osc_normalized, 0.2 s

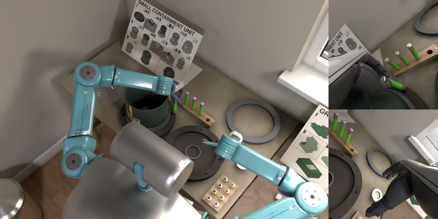R 496 -143 901, -1 1 -100, 100 -9 -1, 90, tips 15 -6 124, 21 99 125, 4 99 125. L 624 165 879, -1 3 -100, -100 -3 1, 7, tips 16 -34 124, 21 -55 125, 4 -57 126. Base. Camera -160 -231 2050, 50 29 -82, 50 -86 0

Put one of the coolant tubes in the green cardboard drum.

[0.000, 0.000, 0.000, 0.000, 0.000, 0.000, -0.86, 0.000, 0.000, 0.000, 0.000, 0.000, 0.000, 0.000, 0.000, 0.000, -0.006, 0.004, -0.008, 0.006, -0.011, 0.000, 1.00, 0.000, 0.000, 0.000, 0.000, 0.000, 0.000, 0.000, 0.000, 0.000, 0.000, 0.000, 0.000]
